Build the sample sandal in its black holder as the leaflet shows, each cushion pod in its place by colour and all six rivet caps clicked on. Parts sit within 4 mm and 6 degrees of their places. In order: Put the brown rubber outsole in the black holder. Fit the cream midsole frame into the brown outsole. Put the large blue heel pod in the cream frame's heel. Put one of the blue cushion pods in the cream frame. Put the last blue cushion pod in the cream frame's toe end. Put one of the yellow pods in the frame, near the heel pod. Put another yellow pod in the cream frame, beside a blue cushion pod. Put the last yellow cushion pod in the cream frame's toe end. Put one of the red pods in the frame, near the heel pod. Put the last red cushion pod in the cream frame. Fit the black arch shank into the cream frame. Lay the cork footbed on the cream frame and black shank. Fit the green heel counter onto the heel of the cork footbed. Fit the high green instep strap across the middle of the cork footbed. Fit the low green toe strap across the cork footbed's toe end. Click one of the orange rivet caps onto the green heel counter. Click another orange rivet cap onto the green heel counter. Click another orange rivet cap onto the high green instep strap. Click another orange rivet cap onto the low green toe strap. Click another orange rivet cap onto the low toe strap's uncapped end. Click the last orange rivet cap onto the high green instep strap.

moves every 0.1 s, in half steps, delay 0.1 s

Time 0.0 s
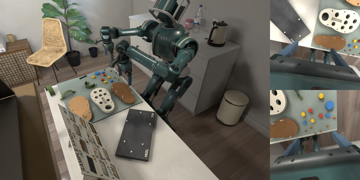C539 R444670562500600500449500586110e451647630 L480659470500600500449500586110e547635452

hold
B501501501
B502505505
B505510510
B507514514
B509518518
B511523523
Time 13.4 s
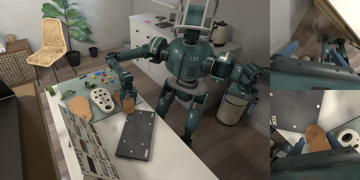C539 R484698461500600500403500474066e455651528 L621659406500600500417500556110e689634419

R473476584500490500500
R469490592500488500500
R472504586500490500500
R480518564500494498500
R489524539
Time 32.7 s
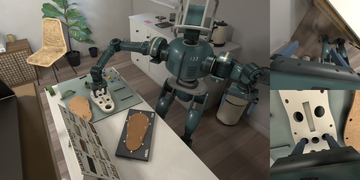C539 R433710492500600501414501449067e461642560 L621659406500600500417500556110e689634419

R541458453498510500500
R556460435500516500500
R566466425502522500500e481514448
R571472421500528500500e481514438
R571478419500530500500e482514430
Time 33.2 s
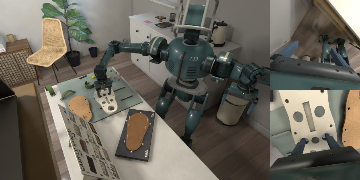C539 R447700476499600500408500462067e457644549 L621659406500600500417500556110e689634419

R571482419500530498500
R571484419498532498500
R574486418498532500500
R574488418500530500500
R572492417500530500500
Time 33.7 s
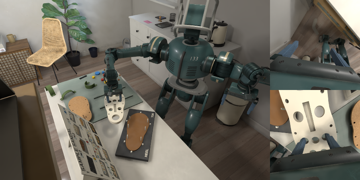C539 R467695454500600500400500490067e455649525 L621659406500600500417500556110e689634419

R571496419500530500500
R573502420498528500500e519506406
R569508423498522500500
R561514432500516500500
R543522451500510500500
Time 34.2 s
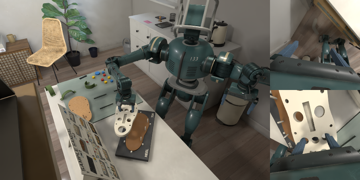C539 R488696431499600501401499517067e461652499 L621659406500600500417500556110e689634419

R525526472
R510518488
hold
hold
hold
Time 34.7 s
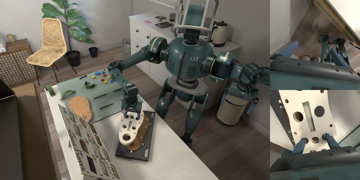C539 R491700427499600501402499518067e463654495 L621659406500600500417500556110e689634419

hold
R519500497
R538502495
R542508493
R534512494
R519514495
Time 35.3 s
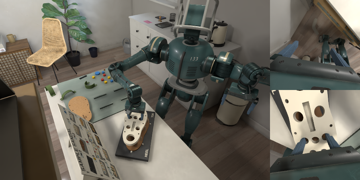C539 R499701426499600501402499518067e465656491 L621659406500600500417500556110e689634419

R507512497
R500512500
R500514502
R500518502
R500522500
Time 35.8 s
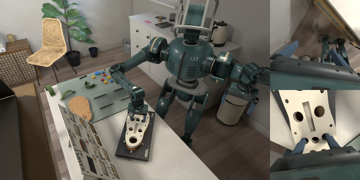C539 R500706425499600501402499518067e466658491 L621659406500600500417500556110e689634419

R498526500
R500526500
R500516500
hold
hold
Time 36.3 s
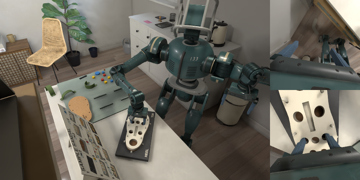C539 R500710425500600501402500518067e467660492 L621659406500600500417500556110e689634419

R500502500500500500490
hold
hold
hold
R500482500
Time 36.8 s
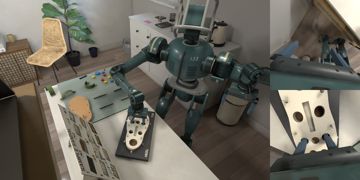C539 R500710425500600501402500518057e467660492 L621659406500600500417500556110e689634419

R500452500
R492438513
R476446540e473470536
R462462566
R453474581
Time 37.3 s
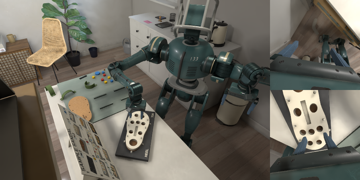C539 R495698433500600500402500518057e461654499 L621659406500600500417500556110e689634419

R447484588500502500500
R447490590
R447494592500502500500
R447496592502504500500
R447496592502504500500
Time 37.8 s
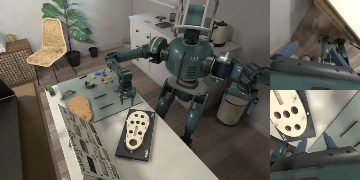C539 R481695458499600500402499520057e455650528 L621659406500600500417500556110e689634419

R445498592
R445500592500504498500
R447500590
R447502590502504500500
R447502592
